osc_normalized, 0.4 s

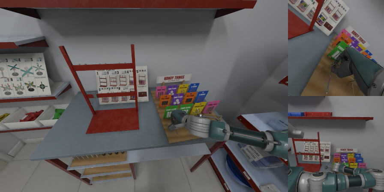R 468 -251 72, 22 1 -97, 97 0 22, 2, tips 15 34 124, 16 60 125, 7 43 69, -10 40 61, -21 40 55. Base. Camera 137 -19 569, 77 -12 -62, -16 -99 0

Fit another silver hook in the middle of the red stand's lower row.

[0.000, 0.001, 0.171, 0.000, 0.000, 0.000, 1.00, 0.000, 0.000, 0.000, 0.000, 0.000, 0.000, 0.001, 0.001, -0.028, 0.001, 0.005, -0.024, -0.008, 0.009, -0.016, 0.000, 0.000, 0.000]
